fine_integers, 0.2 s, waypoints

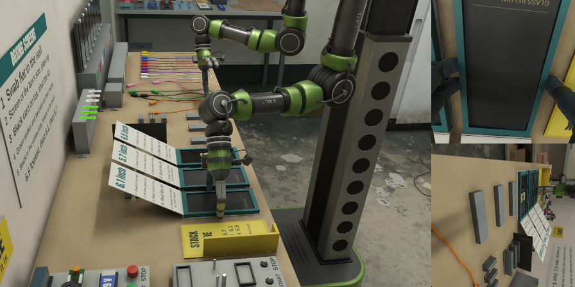R 368 -189 906, -9 89 -45, -5 45 89, 126, tips 0 -86 139, 12 84 140, -12 85 140. L 430 393 818, -1 0 -100, 1 100 0, 86, tips 0 52 146, 12 -51 147, -12 -51 147. Base. Camera 590 1213 1463, -15 -85 -50, -99 15 5
36778,-18948,90629,1307,-26326,-16151,12610,0,-8565,13901,1152,8398,14030,-1151,8458,14014,43024,39324,81804,-133,-31365,16,8623,0,5188,14583,1152,-5144,14691,-1151,-5146,14678,0,0,0

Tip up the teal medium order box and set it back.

36796,-18949,90624,1310,-26314,-16178,12610,0,-8549,13946,1151,8459,14017,-1151,8548,13978,43002,39346,81939,-129,-31369,4,7158,0,4377,14598,1151,-4474,14755,-1151,-4416,14686,-1,1,-2
